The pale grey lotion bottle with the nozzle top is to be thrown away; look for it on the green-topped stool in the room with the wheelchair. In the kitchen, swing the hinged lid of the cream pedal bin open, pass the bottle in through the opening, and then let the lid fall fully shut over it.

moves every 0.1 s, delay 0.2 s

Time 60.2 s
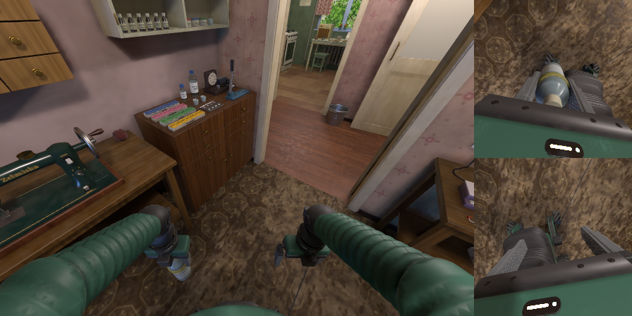C541 R546657300500600500600500500110e550544236 L451657300500600500600500500052e451544236 E500541

B571475473
B571475473
B571475473
B570475473
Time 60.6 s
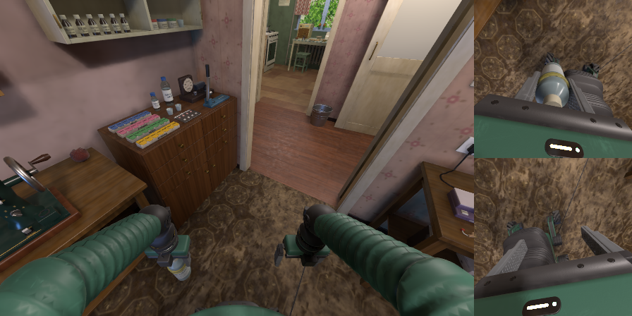C541 R546657300500600500600500500110e550544236 L451657300500600500600500500052e451544236 E500541

B569476473
B569476473
B568476474
B567477475
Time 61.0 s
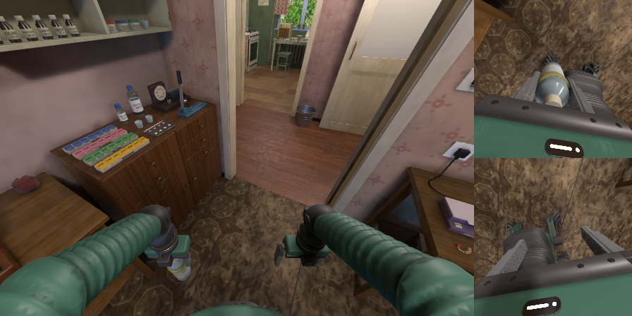C541 R546657300500600500600500500110e550544236 L451657300500600500600500500052e450544236 E500541

B565478475
B564478475
B562478476
B560479477
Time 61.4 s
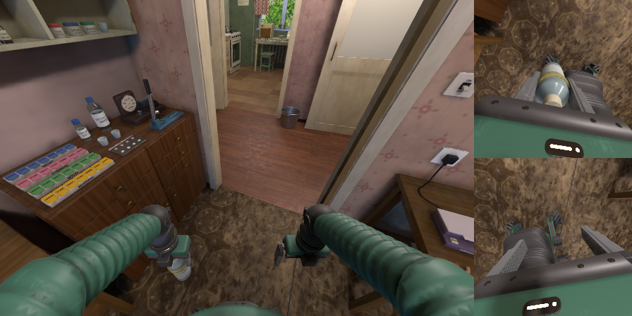C541 R546657300500600500600500500110e550544236 L451657300500600500600500500052e450544236 E500541

B558480478
B556481479
B553482480
B550483481
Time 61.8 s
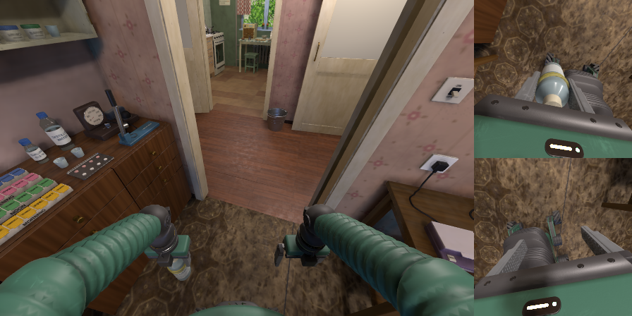C541 R546657300500600500600500500110e550544236 L451657300500600500600500500052e450544236 E500541

B547484482
B544485483
B541486484
B538487485
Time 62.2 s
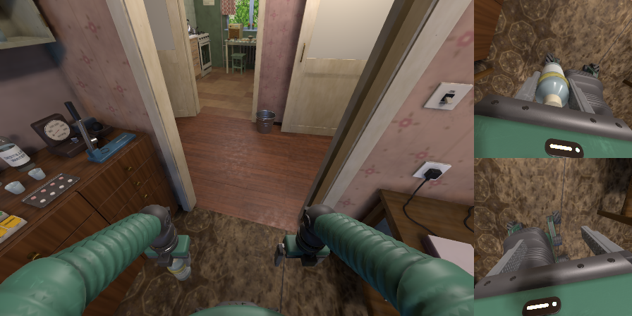C541 R546657300500600500600500500110e550544236 L451657300500600500600500500052e450544236 E500541

B535488486
B532489488
B528491490
B524492491
